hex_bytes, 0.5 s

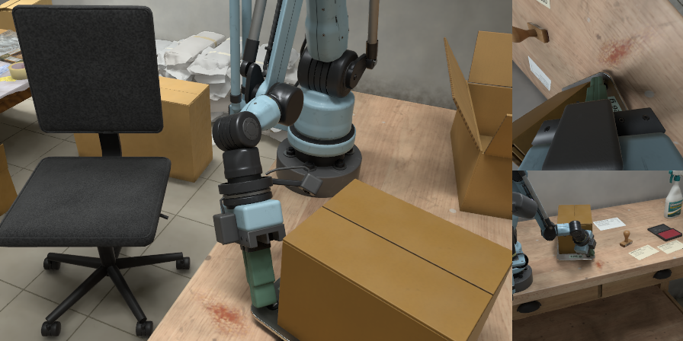R 15 484 403, 17 82 -54, -37 56 74, 0. Camera 1405, 1 58 82, 100 -1 0

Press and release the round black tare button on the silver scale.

88F81B4608008008009B5
